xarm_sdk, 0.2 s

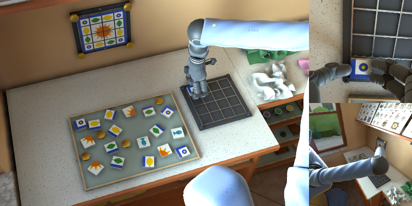R 814 -262 24, -2 0 -100, -100 0 2, 36, tips 0 -29 159, 15 29 160, -15 29 160. Base. Camera -117 233 1358, 55 -19 -81, -31 -95 1
arm.set_servo_cartesian([814.2, -261.9, 24.0, 178.7, -0.3, -89.8])
arm.set_gripper_position(199)
arm.move_thumb(0.0, -29.4, 158.8)
arm.move_index(15.2, 28.8, 160.1)
arm.move_middle(-15.2, 28.8, 160.1)
base.move(0.0, 0.0, 0.0)

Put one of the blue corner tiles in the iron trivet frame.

arm.set_servo_cartesian([814.3, -262.3, 19.4, 178.8, -0.3, -89.8])
arm.set_gripper_position(118)
arm.move_thumb(0.0, -22.5, 155.7)
arm.move_index(15.2, 22.9, 157.9)
arm.move_middle(-15.2, 22.8, 157.9)
base.move(0.0, 0.1, 0.0)
